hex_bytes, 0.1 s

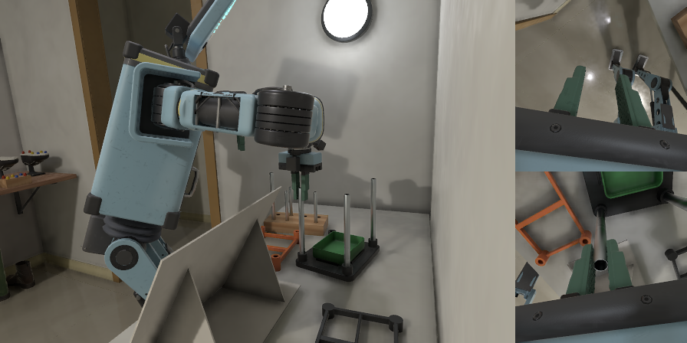R 106 243 859, -1 100 0, 78 1 -62, 15. L -82 163 1401, 0 100 1, 27 1 -96, 36. Base. Camera 1176, -1 19 98, 100 6 0

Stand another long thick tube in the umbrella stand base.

8027FD81A800800800FFF800800800800800800ABF800800800
